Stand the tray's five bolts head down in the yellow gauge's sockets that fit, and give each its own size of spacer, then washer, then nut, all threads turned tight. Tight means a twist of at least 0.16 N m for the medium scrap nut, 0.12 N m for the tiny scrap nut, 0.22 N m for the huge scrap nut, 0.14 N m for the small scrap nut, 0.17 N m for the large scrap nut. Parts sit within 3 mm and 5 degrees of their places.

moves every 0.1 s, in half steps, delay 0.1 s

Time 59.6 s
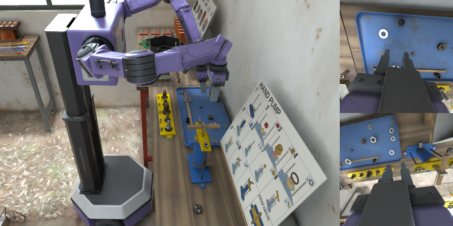C538 R547668491500600500508500400024e481604440 L551715576518598499494500400034e503601621

L589532497500480494500
L549524497
hold
hold
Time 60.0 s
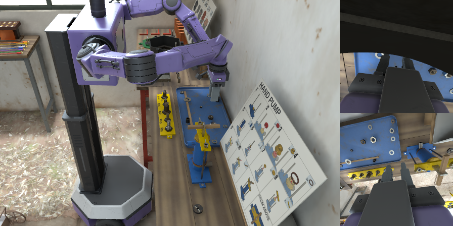C538 R548668491500600500508500400024e481604440 L569720575520598501508500400034e506614616

hold
hold
hold
L502514501
L502528501501498498500
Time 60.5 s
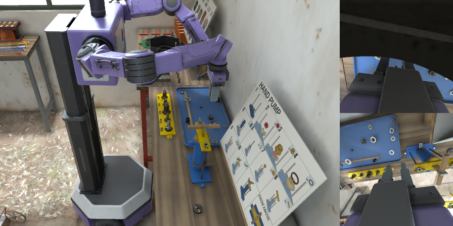C538 R548668491500600500508500400024e481604440 L569721575521598501508500400034e506615615

L502540501
L500540500
L502532501
L499522502
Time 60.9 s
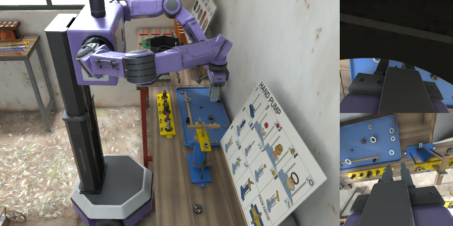C538 R547668491500600500508500400024e481604440 L570726575521598502509500400034e507619613

L500512500500500500500
L498506499500500500466
hold
L500500500
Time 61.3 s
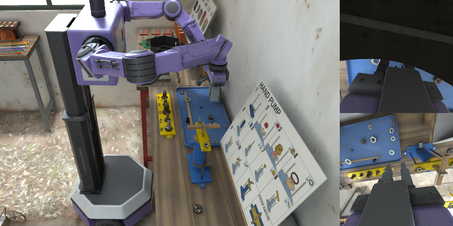C538 R547668491500600500508500400024e481604440 L570729575521598502509500400023e507621613

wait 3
L497480497
L488460490
L459446462e492442494
L426446432
